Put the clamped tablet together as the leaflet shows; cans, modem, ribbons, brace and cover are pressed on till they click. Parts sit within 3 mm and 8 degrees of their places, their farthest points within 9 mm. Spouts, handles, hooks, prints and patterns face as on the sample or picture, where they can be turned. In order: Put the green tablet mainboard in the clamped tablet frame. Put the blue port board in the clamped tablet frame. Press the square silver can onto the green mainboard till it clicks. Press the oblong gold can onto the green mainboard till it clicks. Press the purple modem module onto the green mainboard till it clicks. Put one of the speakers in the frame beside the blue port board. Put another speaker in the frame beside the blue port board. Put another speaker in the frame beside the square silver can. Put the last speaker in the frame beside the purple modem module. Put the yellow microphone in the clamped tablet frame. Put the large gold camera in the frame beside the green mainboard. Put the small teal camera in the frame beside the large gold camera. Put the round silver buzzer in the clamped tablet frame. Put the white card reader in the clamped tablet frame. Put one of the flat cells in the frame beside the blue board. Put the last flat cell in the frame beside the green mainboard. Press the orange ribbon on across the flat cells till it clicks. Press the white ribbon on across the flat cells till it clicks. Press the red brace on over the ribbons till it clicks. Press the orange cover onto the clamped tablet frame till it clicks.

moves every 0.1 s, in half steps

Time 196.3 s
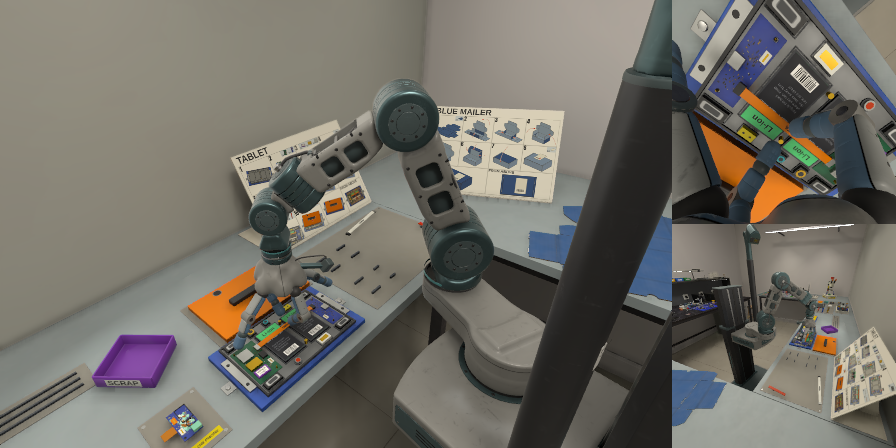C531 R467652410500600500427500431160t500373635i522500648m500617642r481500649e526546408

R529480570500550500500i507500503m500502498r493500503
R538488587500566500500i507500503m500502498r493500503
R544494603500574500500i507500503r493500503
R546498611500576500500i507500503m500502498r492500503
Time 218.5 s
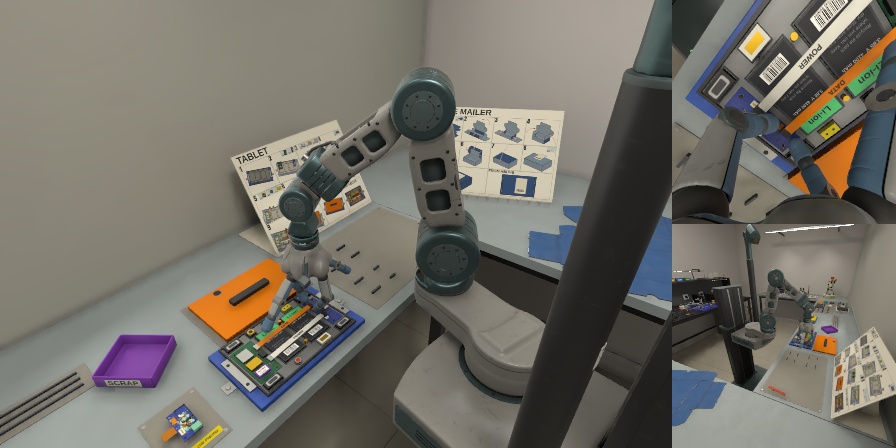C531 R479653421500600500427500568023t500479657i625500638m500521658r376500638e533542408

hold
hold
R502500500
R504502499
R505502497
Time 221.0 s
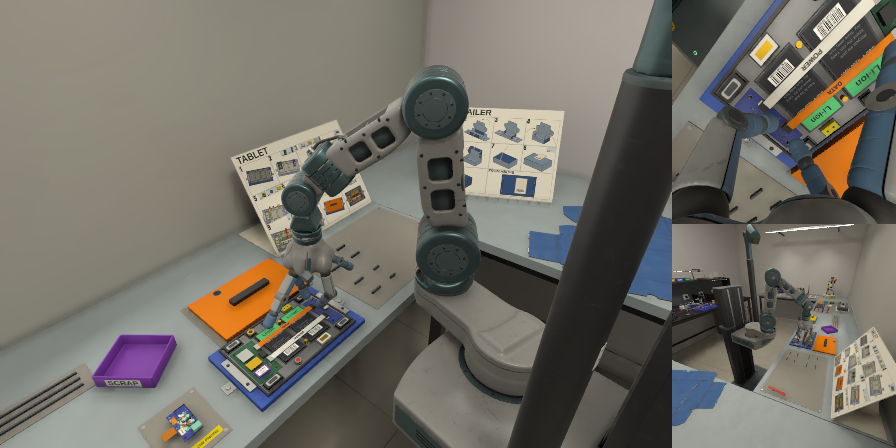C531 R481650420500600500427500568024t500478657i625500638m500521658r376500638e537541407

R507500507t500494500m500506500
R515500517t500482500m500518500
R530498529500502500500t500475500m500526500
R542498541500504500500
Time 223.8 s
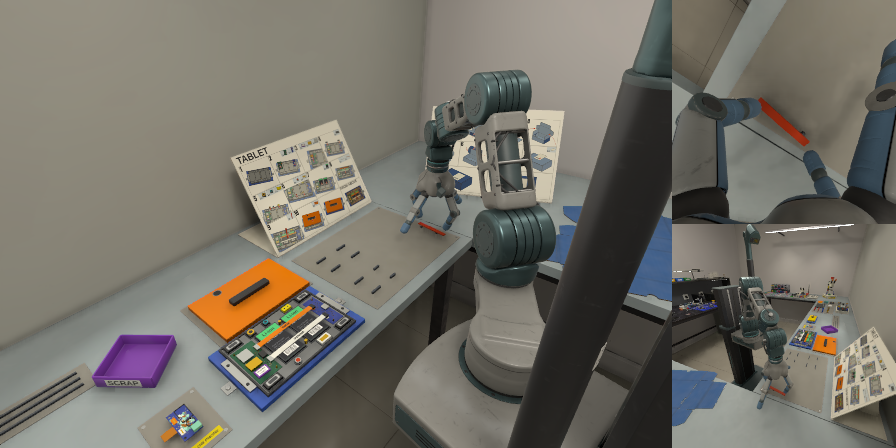C531 R565652504500600500436500577078t500452657i625500638m500549658r376500638e575550443

hold
hold
hold
R498512500
R500522500
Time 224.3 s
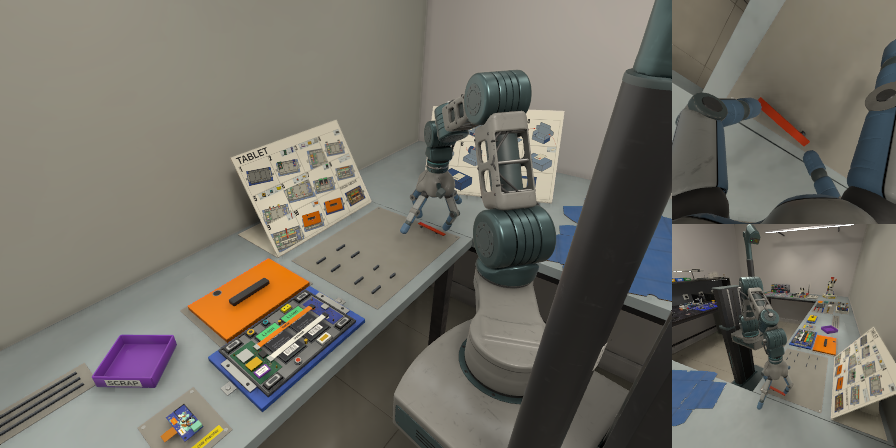C531 R565653504500600500436500577078t500452657i625500638m500549658r376500638e574550443

R500524500
R500518500
hold
R500502500
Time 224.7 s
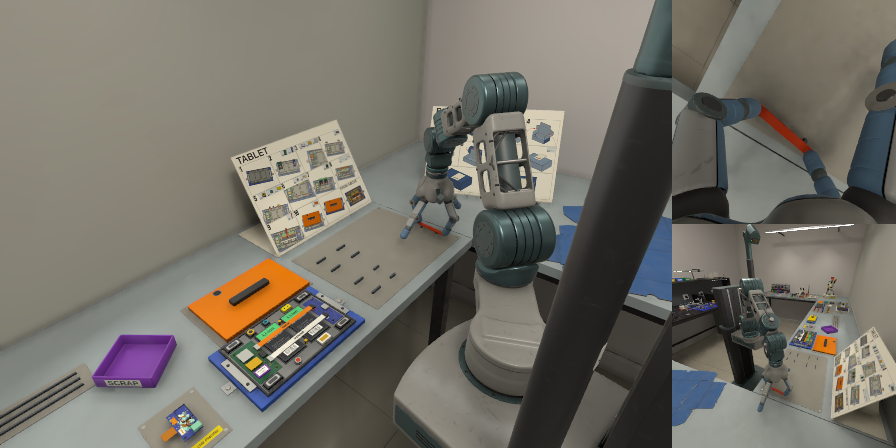C531 R565656504500600500436500577078t500452657i625500638m500548658r376500638e574551445

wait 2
Rt500505500m500495500
hold
Rt500505500m500495500
Rt500500501m500499500
Rt500503500i498500502m500494499r501500501
Rt500505499i493500506m500491498r507500506
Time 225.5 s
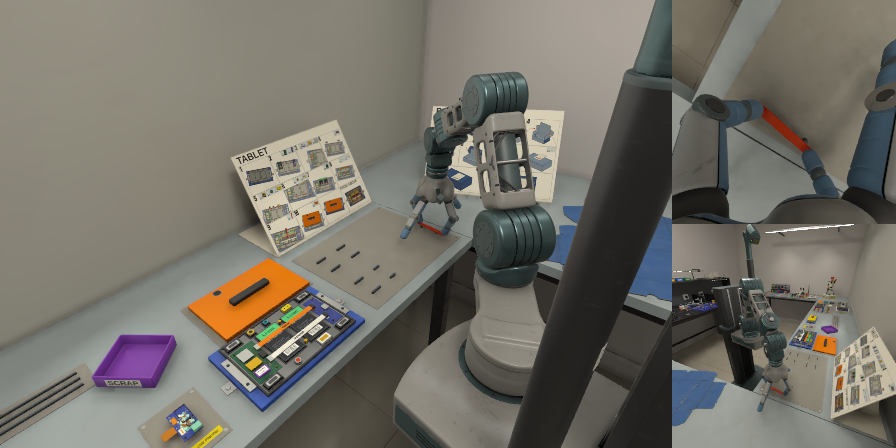C531 R565656504500600500436500577072t500455658i624500638m500546658r376500638e574551445

hold
Ri493500506r507500505
Ri493500505r507500505
Ri493500505r507500505
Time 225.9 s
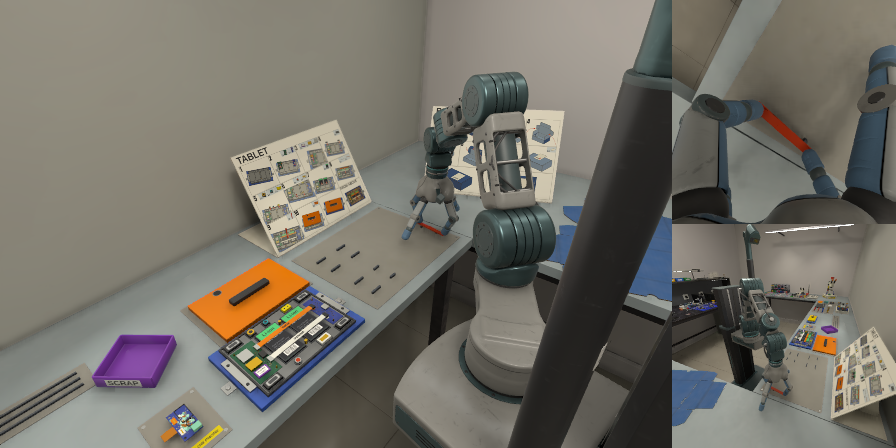C531 R565656504500600500436500577072t500455658i617500644m500546658r384500645e574551445

Ri493500505r507500505
R500498500i493500505r507500505
R500488500i493500504r507500504
R493474493i496500502r506500503
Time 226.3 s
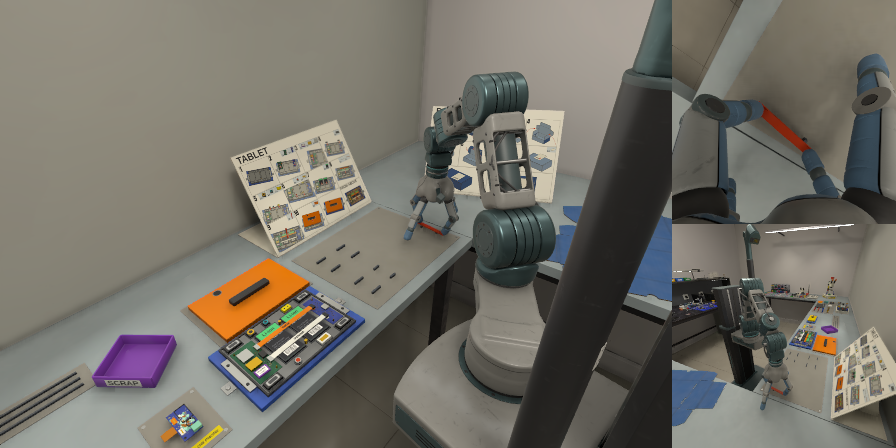C531 R565655504500600500436500577072t500455658i607500651m500546658r393500651e574550444

R483460481i497500501r505500502
R464462462i497500502
R447474442498498500500
R433486428498496500500
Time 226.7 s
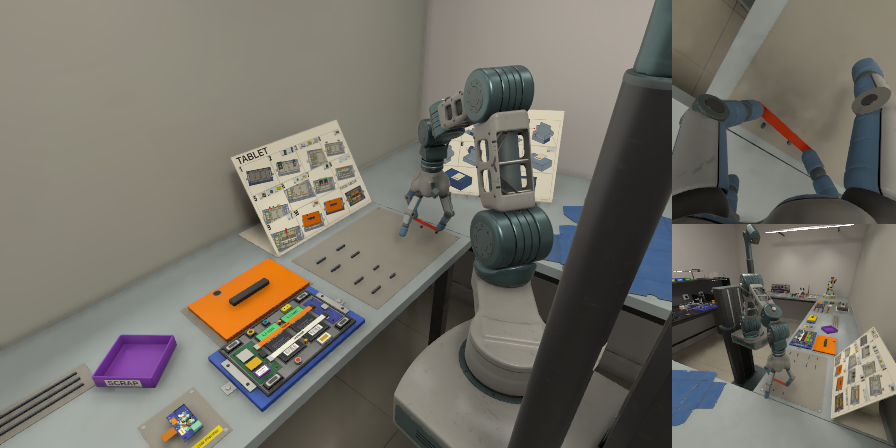C531 R559648497500600500436500577072t500455658i603500653m500546658r398500653e572546436

R424494420
R422498418500498500500
R424500418498496500500
R424500418
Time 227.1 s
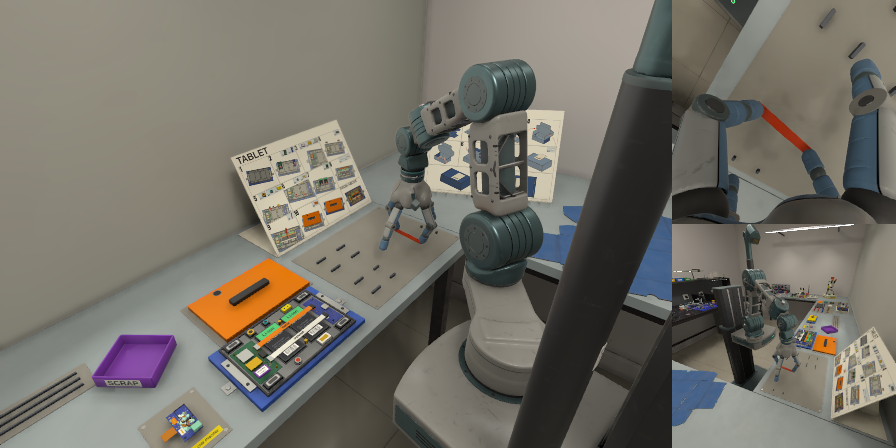C531 R542647480500600501434500575072t500455658i603500654m500546658r398500653e567542425

R423500416498496502500
R423500416e488494463
R424498418500496500500e487496469
R424500418
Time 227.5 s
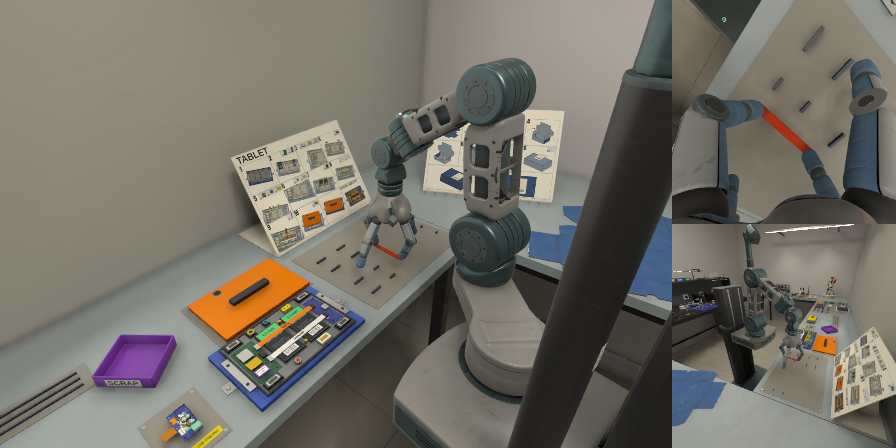C531 R526647462500600501432500574072t500455658i603500654m500546658r398500653e563540417

R422500418498496502500
R422500418498496502500
R424500418
R422500418500496500500
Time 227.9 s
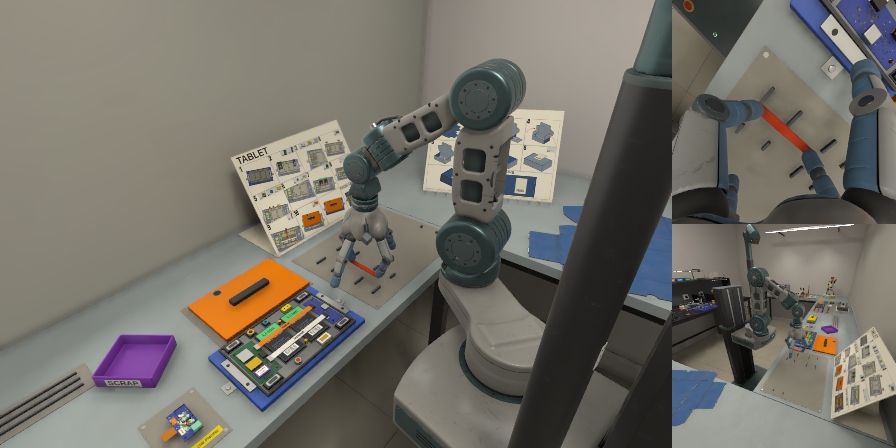C531 R512647447500600500431500572072t500455658i603500654m500546658r398500653e558540411

R422500418
R425500416498496500500
R425500416
R422500418500496502500
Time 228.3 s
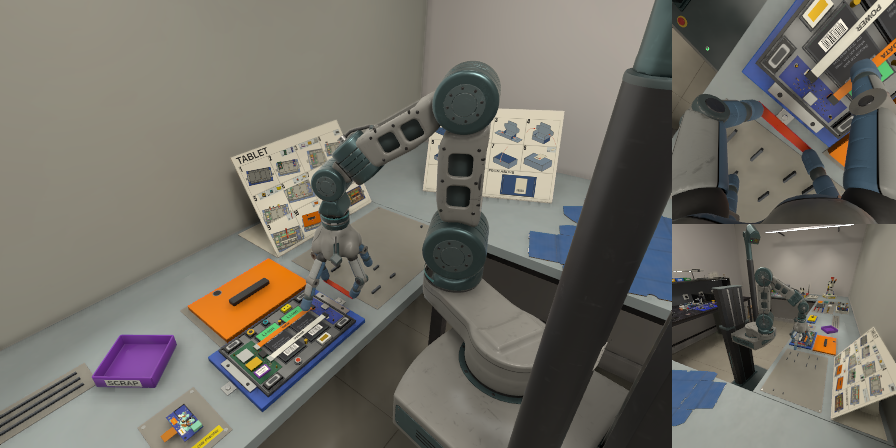C531 R496647430501600500429500571072t500455658i603500654m500546658r398500653e548540408

R422500418500496502500
R426500421
R429500425498496500500
R440502435
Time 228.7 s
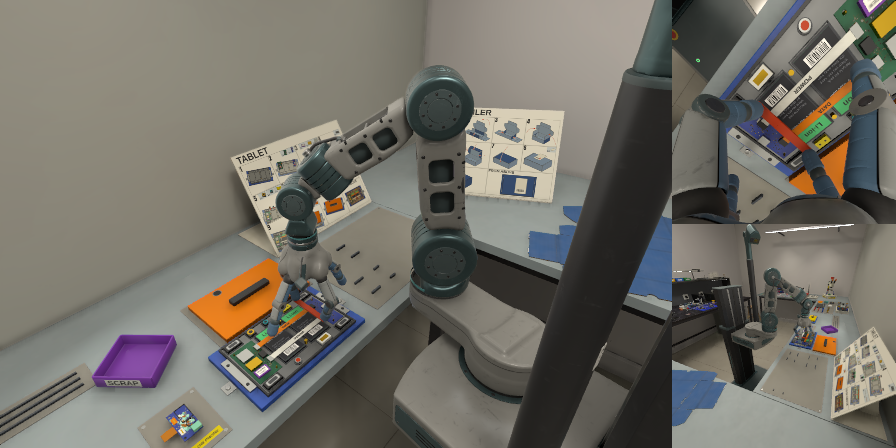C531 R478648411501600500428500569072t500455658i603500654m500546658r398500653e536540404

R452506447500496502500
R469510466500496502500
R485514483
R495512495
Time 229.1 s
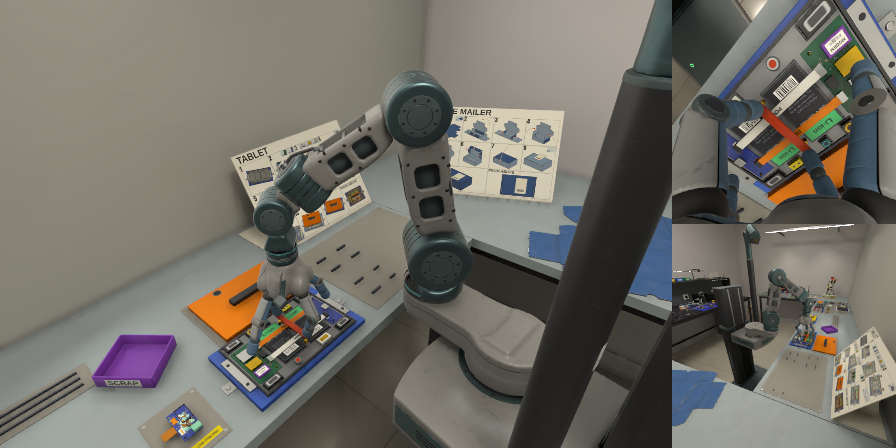C531 R470650403500600500426500567072t500455658i603500654m500546658r398500653e528541401

R500506500
hold
hold
hold
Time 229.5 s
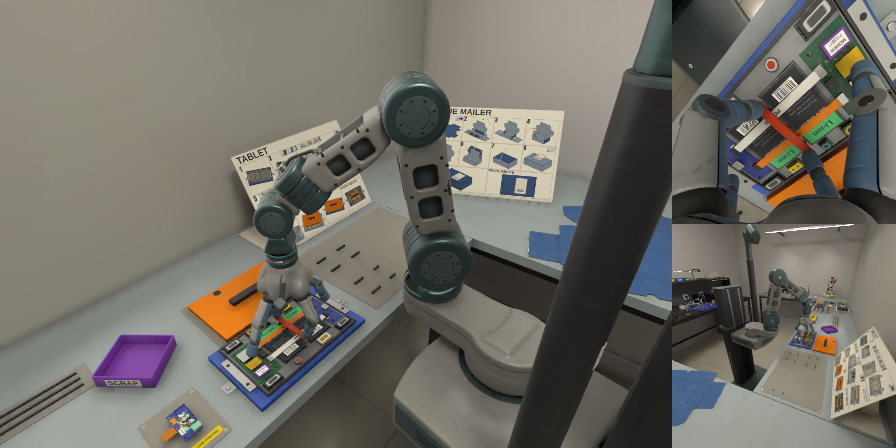C531 R470650403500600500426500567072t500455658i603500654m500546658r398500653e528541401

R502504500
R502508500
R502508500
R500506500
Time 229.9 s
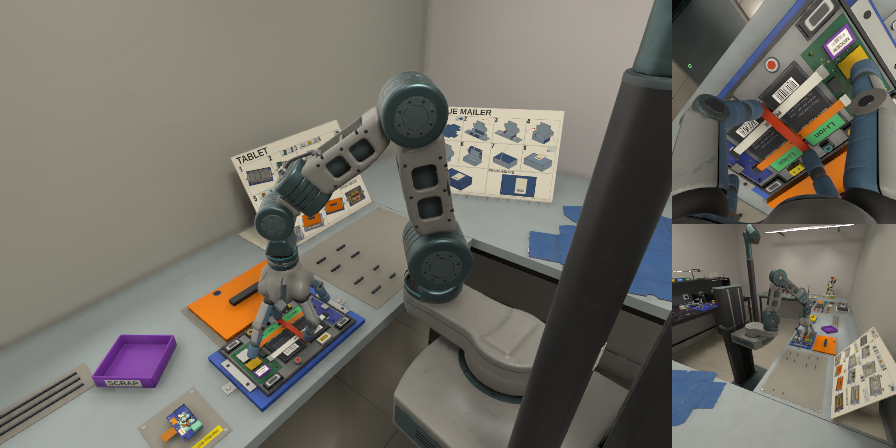C531 R471652403500600500426500567072t500455658i603500654m500546658r398500653e527542401

R500506500
R500508500
R500512500
R500516500
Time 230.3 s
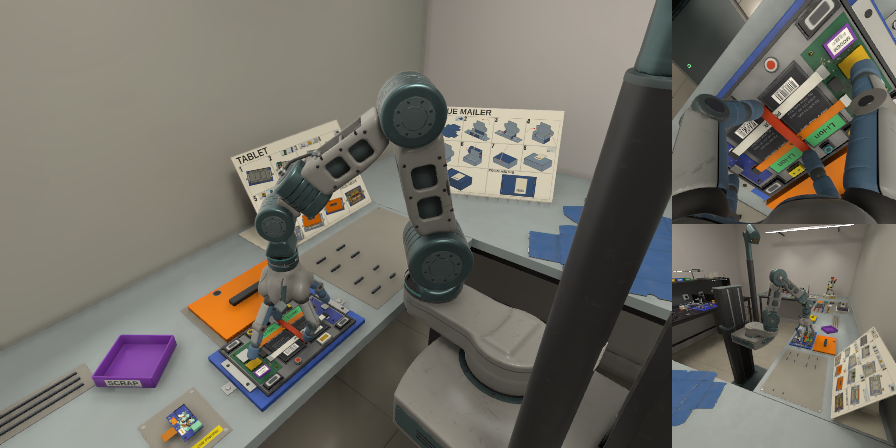C531 R470652403500600500426500567072t500455657i603500654m500546657r398500653e526542401

hold
hold
R500506500
R502500500
R502498500
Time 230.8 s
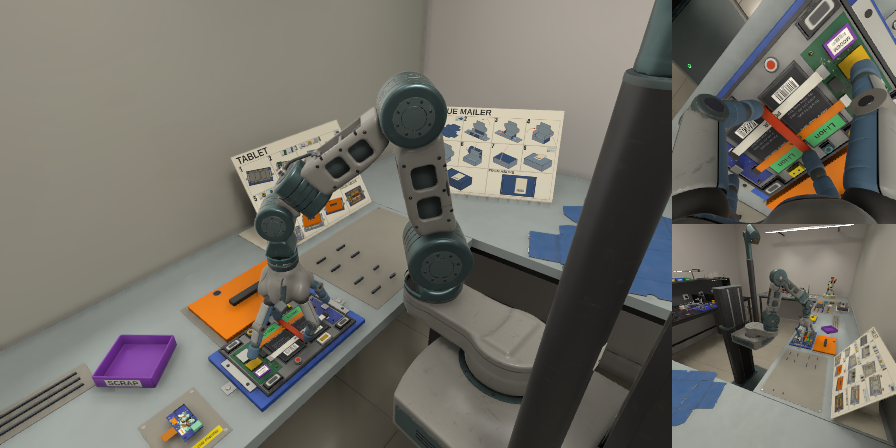C531 R470652403500600500426500567072t500455657i603500654m500546657r398500653e527542401

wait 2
Ri500500499r499500500
Rt500498500i506500496m500498500r495500498
Rt500484501i514500491m500513501r489500493
Rt500476500i518500488m500523500r484500490
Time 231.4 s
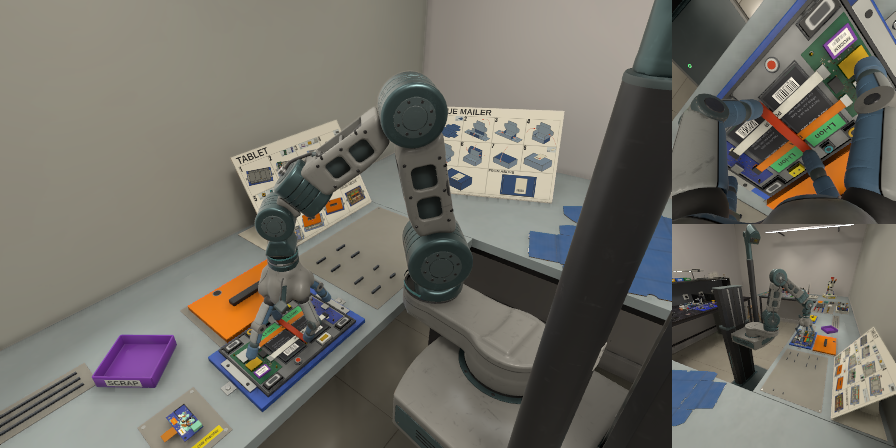C531 R471652403500600500426500567073t500454657i606500652m500546658r395500652e527542401

Rt500478499i516500488m500525499r486500490
Rt500489499m500516499r489500492
Rm500506500r493500494
Rm500501500
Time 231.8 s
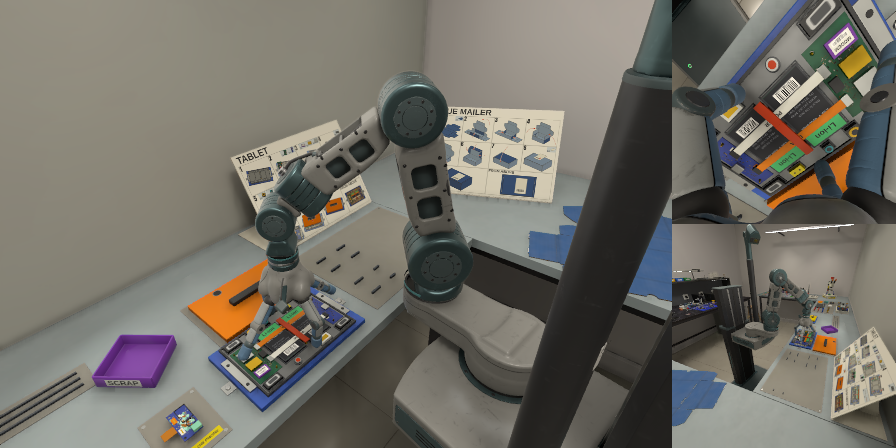C531 R471652403500600500426500567122t500430657i623500639m500571658r378500640e527542401

Rr498500498
hold
R500498500
R500492500
R498486502500498500500
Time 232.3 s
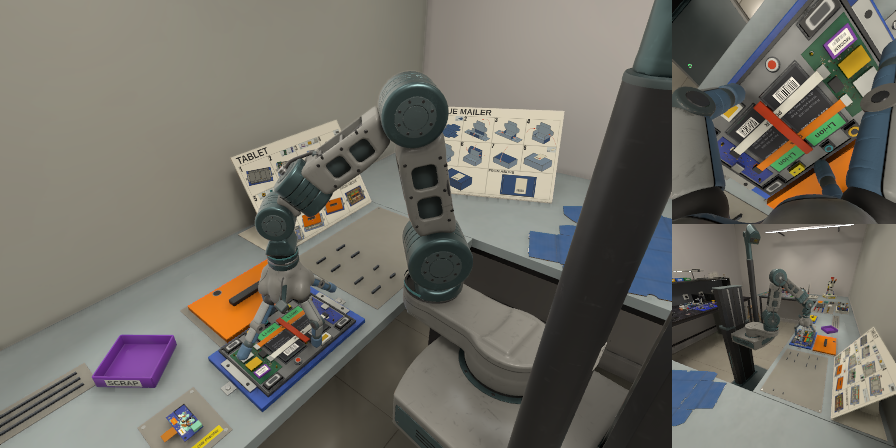C531 R471651403500600500426500567122t500430657i624500638m500571658r376500638e527541401

R488484512500488500500
R475486528500476500500
R464492543500454500500
R455496553500436500500
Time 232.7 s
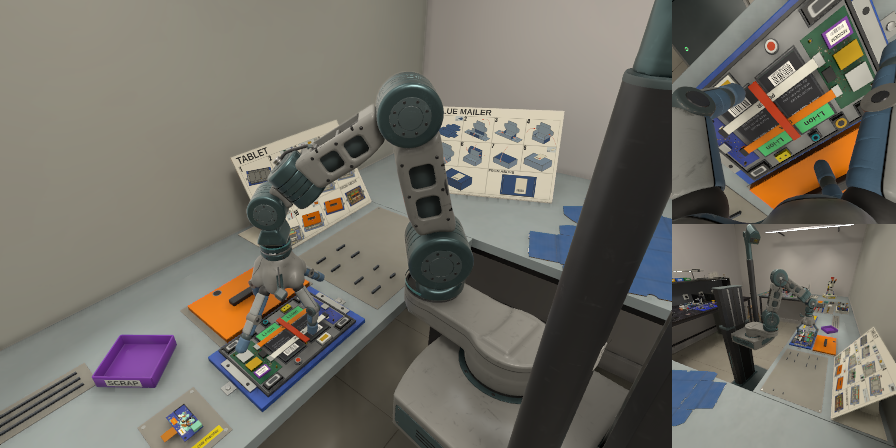C531 R466649408500600500415500552122t500430657i624500638m500571658r376500638e525542403

R445498564500428500500
R440500569502426500500
R437500571502426500500
R440500569500426500500
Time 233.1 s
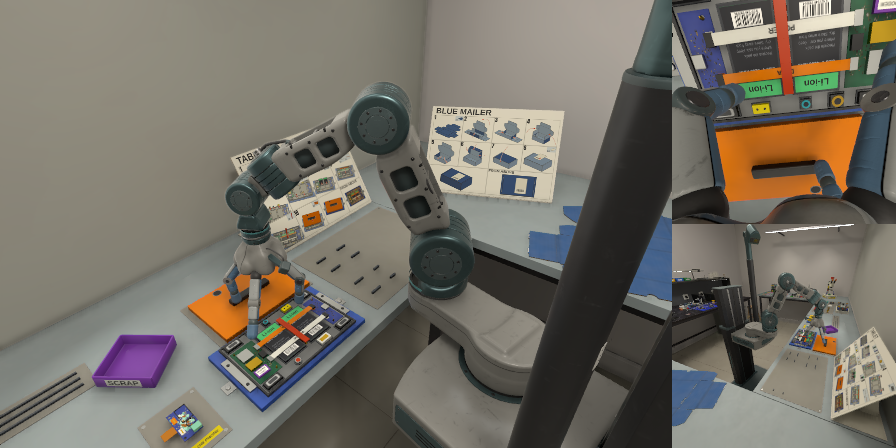C531 R454648422501600500400501501122t500430657i624500638m500571658r376500638e515547409

R445502564500426502500
R450504557502426502500
R460504544502426502500
R470506534502430502500
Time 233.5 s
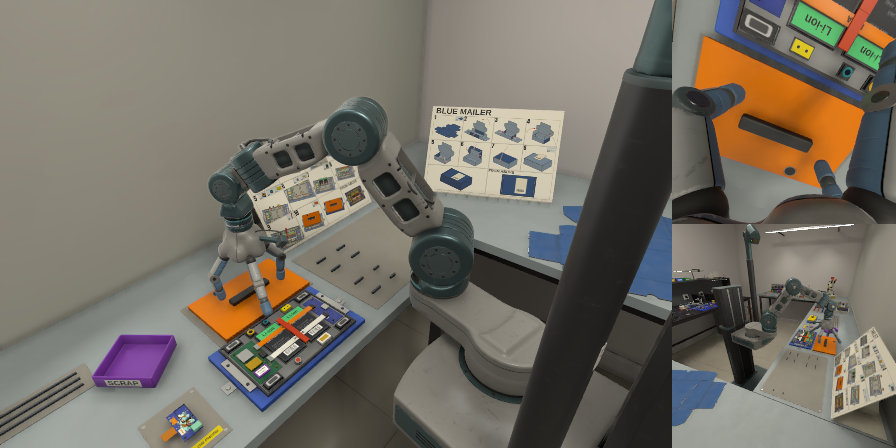C531 R444649433501600500411500455122t500430657i624500638m500571658r376500638e506554415

R483508519502446502500
R492510509502464500500
R498506502500482500500
R500502500
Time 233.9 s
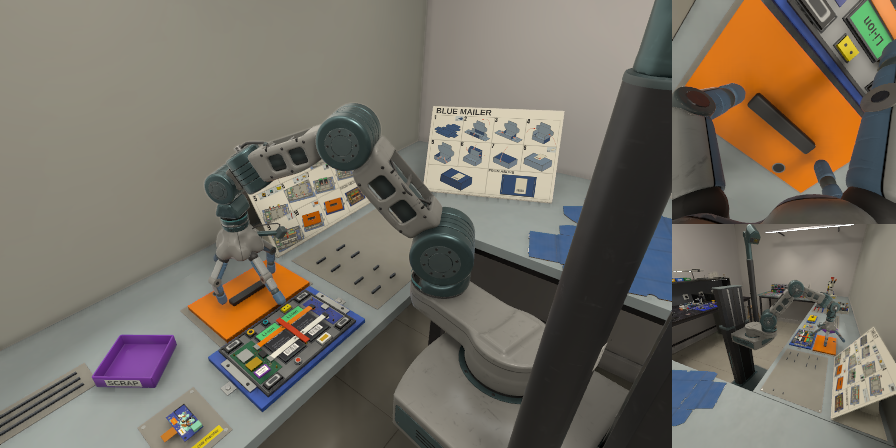C531 R441651437500600500433500426122t500430657i624500638m500571658r376500638e504557417

hold
hold
R500512500
R502522500
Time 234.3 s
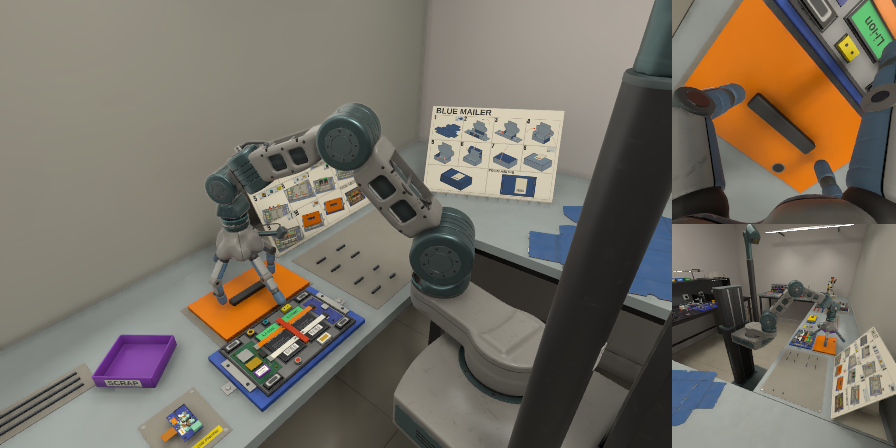C531 R441651437500600500433500426122t500430657i624500638m500571658r376500638e504557417

R502524500
R500516500
R500508500
hold
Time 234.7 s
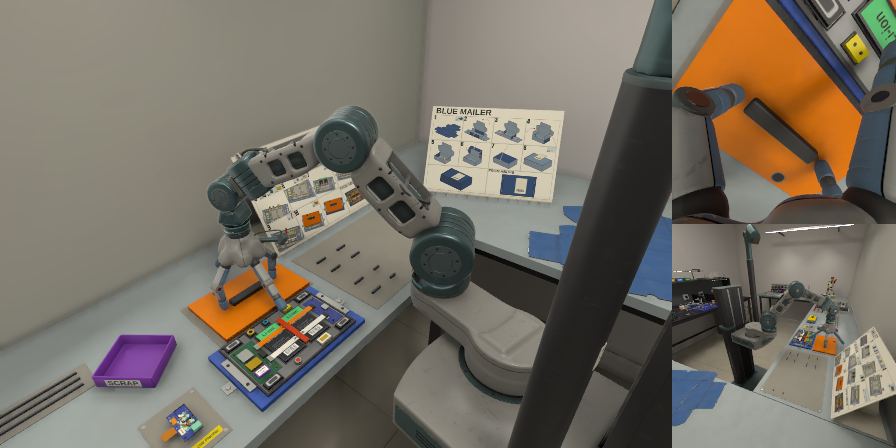C531 R441655437500600500432500426122t500430657i624500638m500571658r376500638e503558417

hold
Rt500505500m500495500
hold
Rt500505500m500495500
Rt500505500m500495500
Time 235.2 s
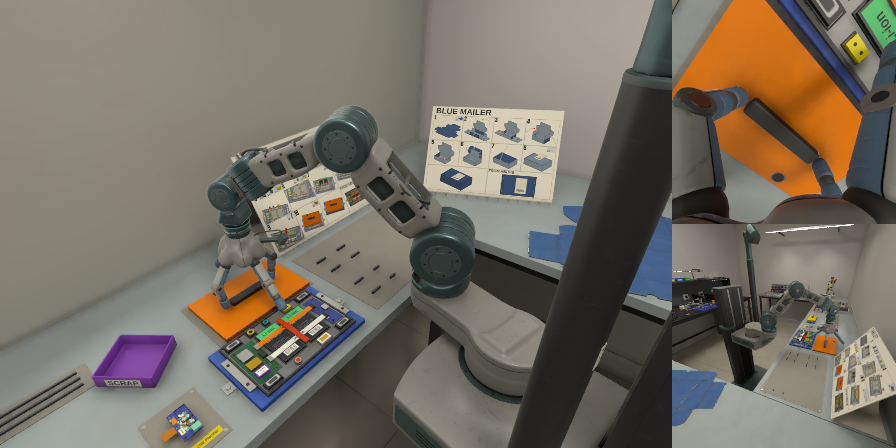C531 R441655437500600500432500426113t500435657i624500638m500566657r376500638e503558417

Rt500505500m500495500
Rt500505500m500495500
Rt500503500
Rt500508500i498500502m500486500r504500504
Rt500515499i494500505m500476498r507500506
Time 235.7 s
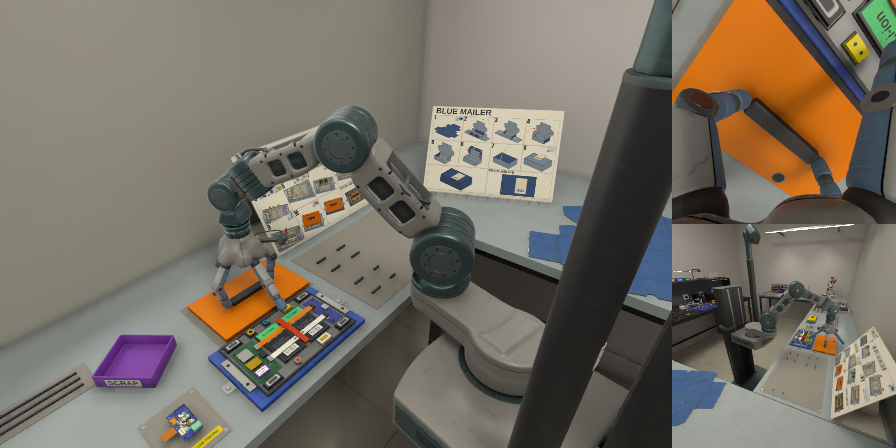C531 R441655437500600500432500426107t500438657i624500638m500564657r376500638e503558417

Rt500517498i493500506m500473497
Rt500518498i493500506m500473496r507500505
Ri493500505r507500505
Ri493500505r507500505
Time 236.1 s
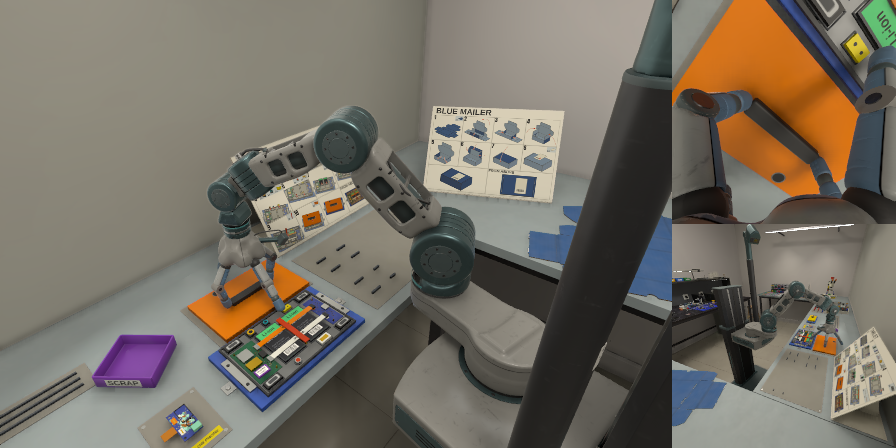C531 R441655437500600500432500426104t500439657i615500646m500562658r386500646e503558417

Ri493500505r507500505
Ri493500505r507500505
Ri493500505r507500504
R500490500i496500502r507500504
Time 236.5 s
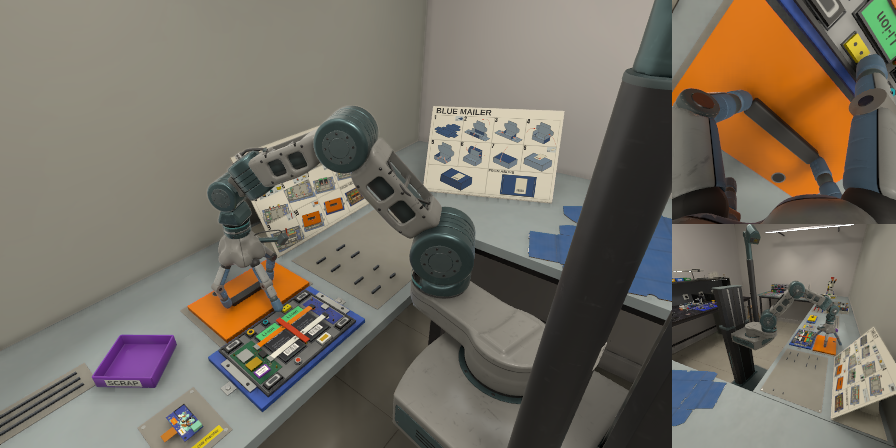C531 R441655437500600500432500426104t500439657i608500651m500562658r393500651e503558417

R502480498i500500499
R505464495i503500498r505500503
R510454488
R526456466
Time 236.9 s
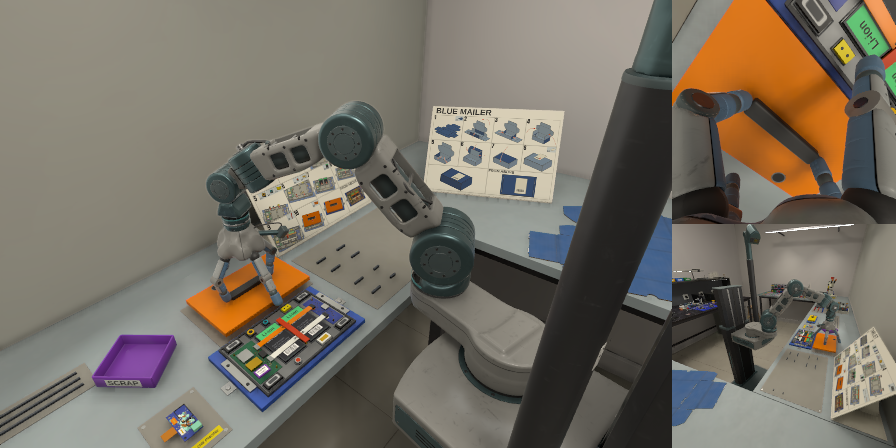C531 R442649436500600500432500426104t500439657i608500651m500562658r400500655e506555416

R544468442
R557480428
R562490423
R562496421
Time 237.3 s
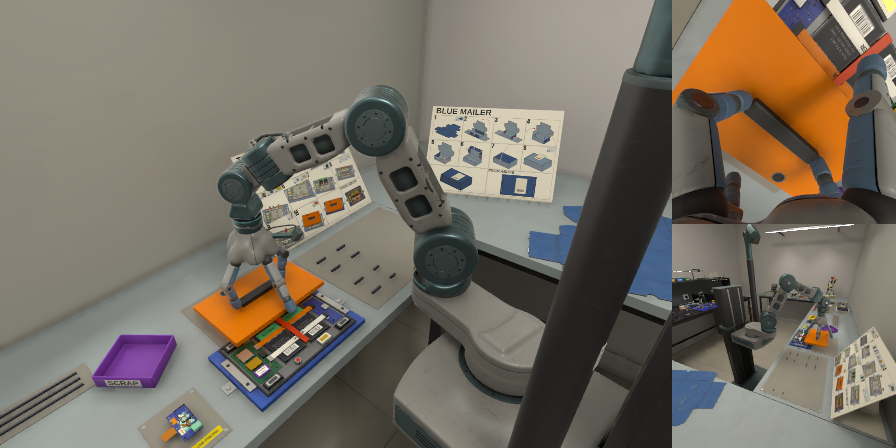C531 R453644422500600500432500426104t500439657i608500651m500562658r401500656e517547410

R562500421e556480479
R559502425
R554506434
R541512448
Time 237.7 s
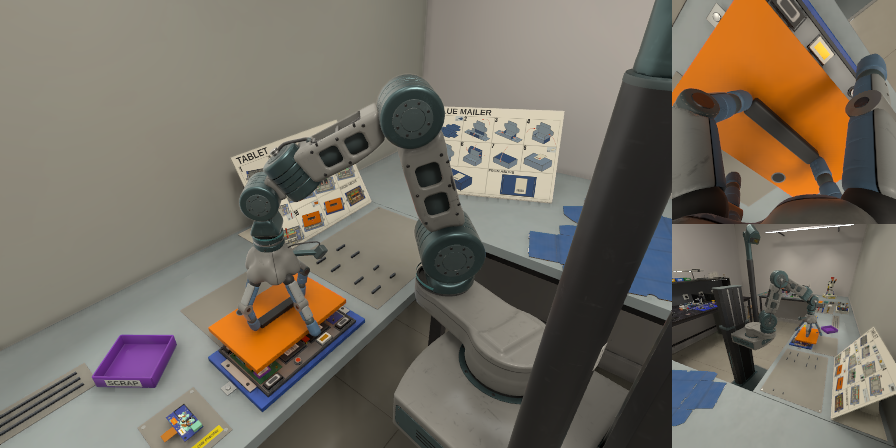C531 R465645406499600500432500426104t500439657i608500651m500562658r401500656e528543405

R527518462
R515520480500502498500
R505516493
R500508500
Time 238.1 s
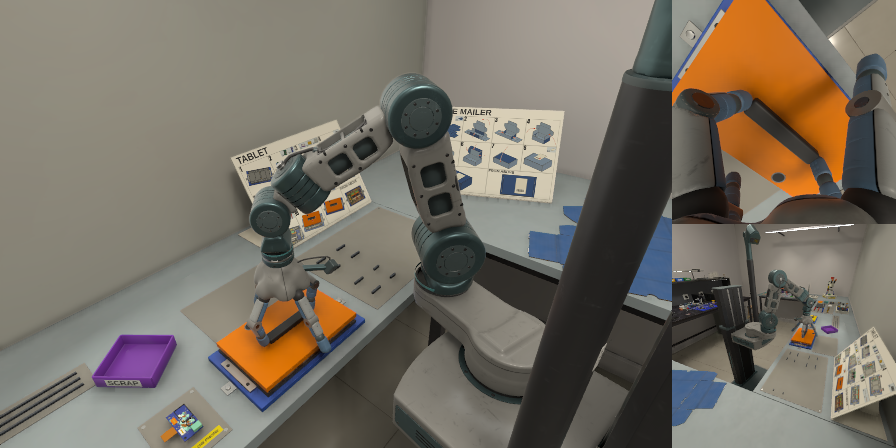C531 R469649401500600501432501427104t500439657i608500651m500562658r401500656e528543404

R500502502
hold
hold
R500504500
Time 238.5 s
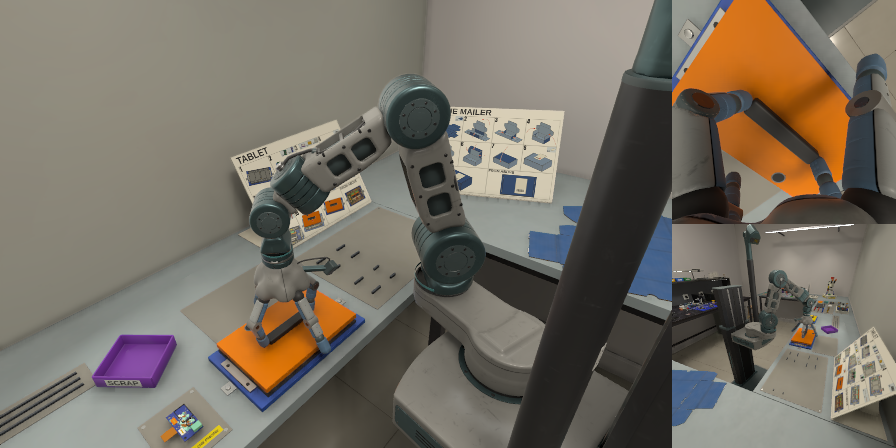C531 R469649401500600500432501427104t500439657i608500651m500562658r401500656e528543404

R500510500
R502510500
R502506500
R502506500
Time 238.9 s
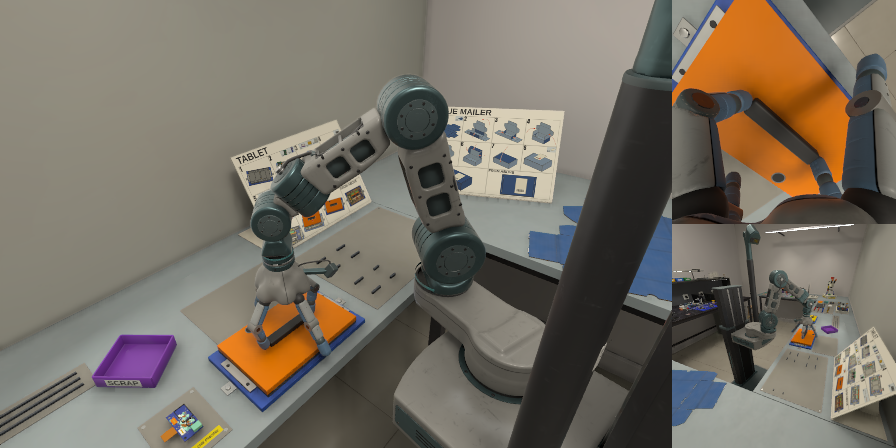C531 R469651401500600500432500427104t500439657i608500651m500562658r401500656e527543404

R500510500500498500500
R500512500
R500516500
hold
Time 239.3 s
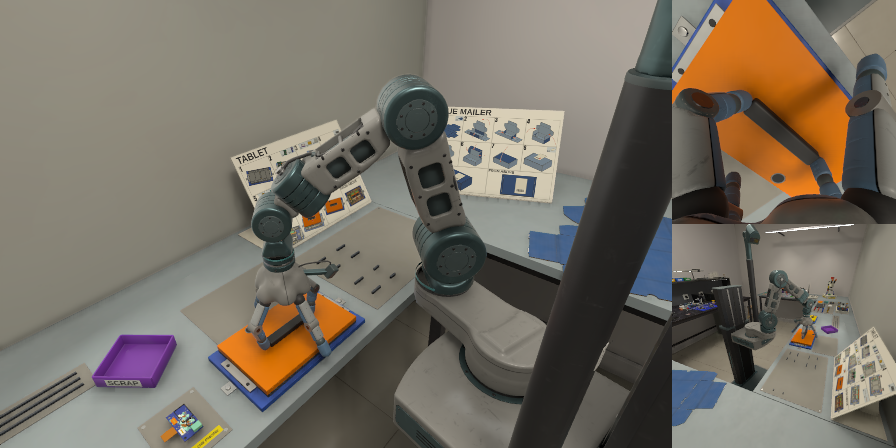C531 R469651401500600500432500427104t500439657i608500651m500562657r401500656e527543404

hold
R500520500
R500522500
hold
R502522502
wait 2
R502526500
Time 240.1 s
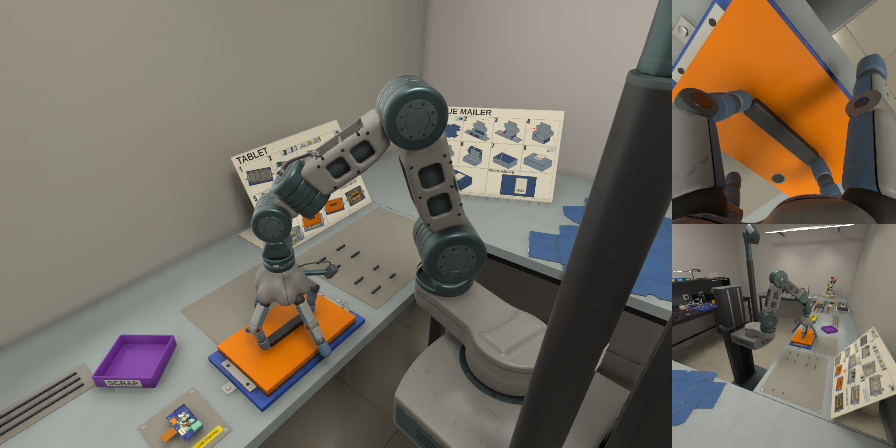C531 R469651401500600500432500427104t500439657i608500651m500562657r401500656e527543404

R502530500
hold
hold
R500514500
R500502500
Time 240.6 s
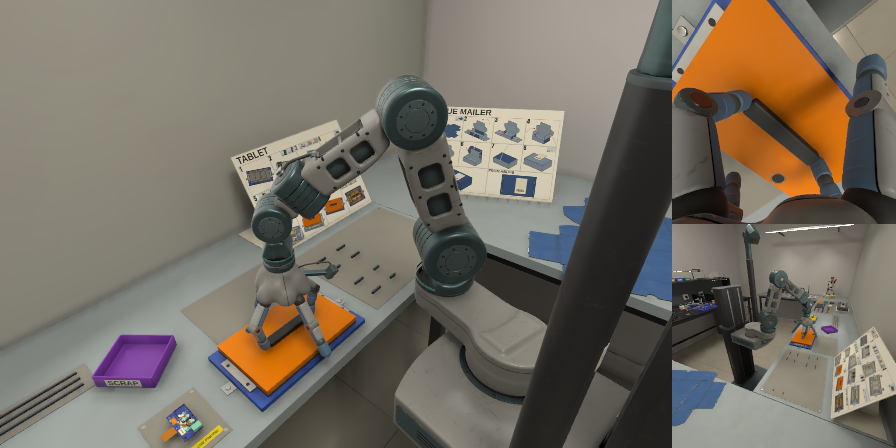C531 R469651401500600501432500427104t500439656i608500651m500562656r401500656e527543404

R502498500
R502500500500500500500
R500500500
hold
R500502500t500513499m500479498r499500499
Rt500504500m500493500r499500500
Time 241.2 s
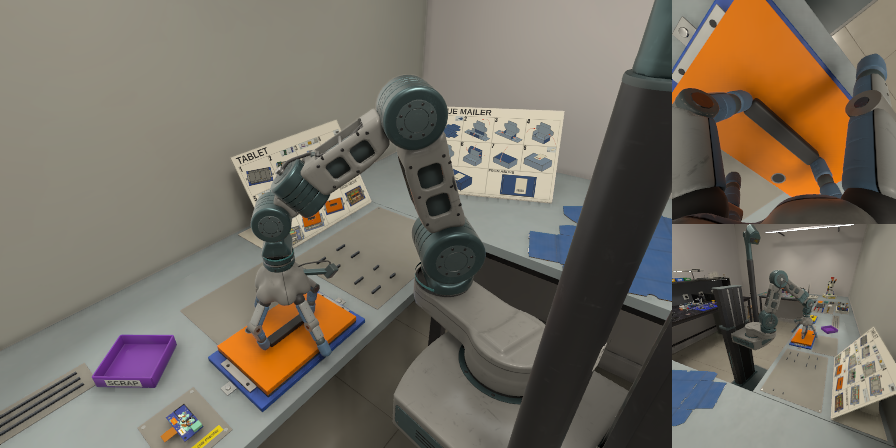C531 R469651401500600500432500427104t500440657i608500651m500563657r401500656e527543404

Rt500499500m500501500r500500501
Rt500497500m500503500r501500500
Rt500495500m500505500r501500500
Rt500494500i508500494r495500497
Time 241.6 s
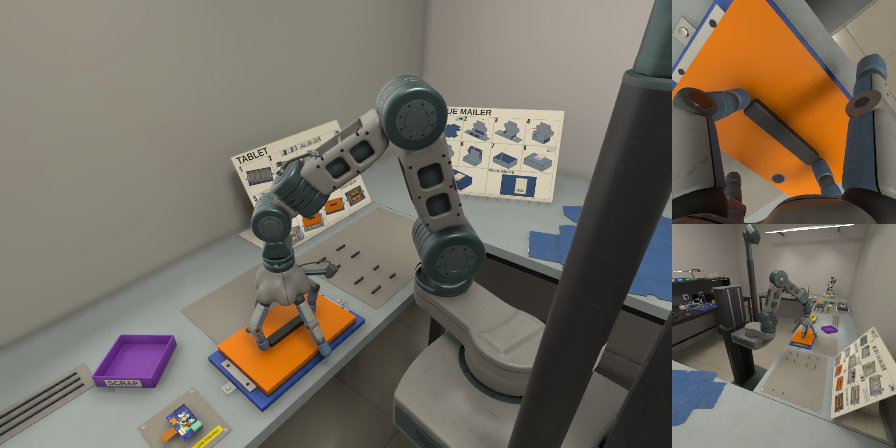C531 R469651401500600500432500427111t500436657i608500651m500566657r401500656e527543404

Rt500496500i511500492m500502500r486500491
Rt500499501m500500501r480500486
Ri509500493m500499501r484500488
Rr488500490
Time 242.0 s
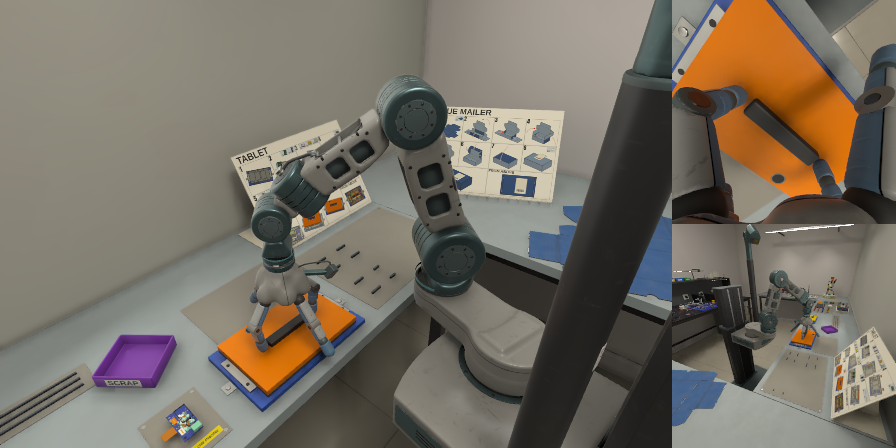C531 R469651401500600500432500427116t500432658i619500643m500568657r383500644e527543404

R500498500i505500496
R500492500t500501500m500497500
R500482500t500507500i499500500m500489500r501500501
R500468500t500500499i501500499m500500499r499500499
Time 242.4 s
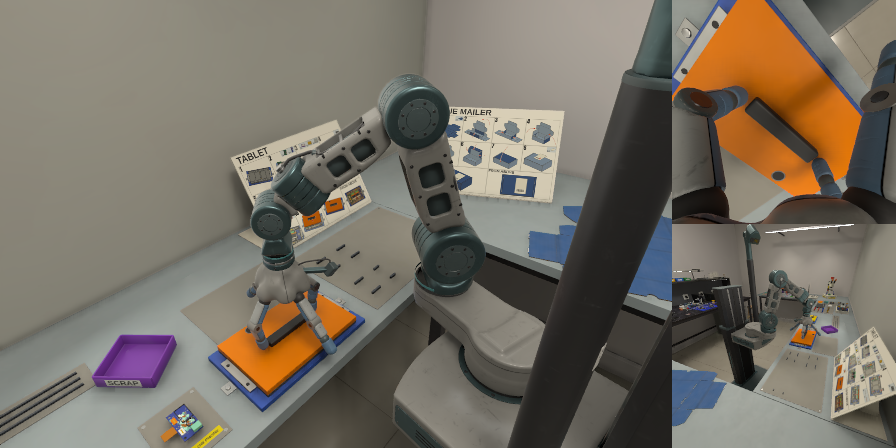C531 R469649401500600500432500427110t500435658i623500639m500564658r377500639e528543404

R500454500t500498500m500503500
R500438500
R500426498t500499500
R503424494
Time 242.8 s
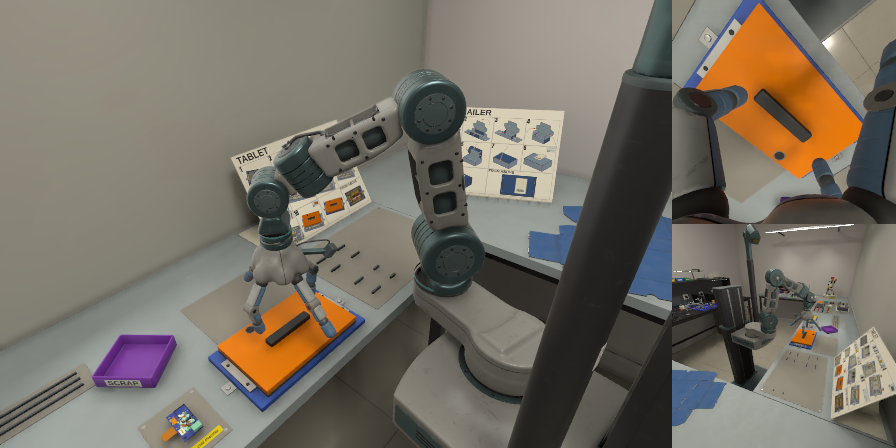C531 R469639401500600500432500427114t500433658i624500638m500566658r376500638e535541404

R506430489
R511450482
R516472476
R513492480
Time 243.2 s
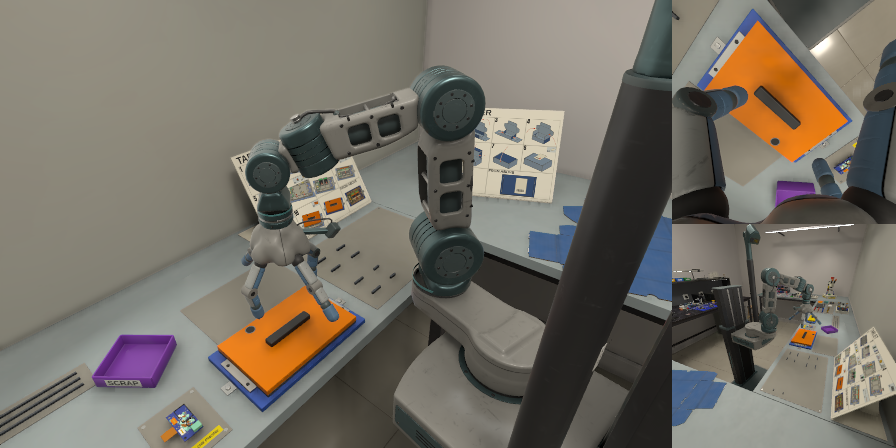C531 R471626398500600500432500427114t500433657i624500638m500567658r376500638e540540403

R508502487
R503506494
hold
hold
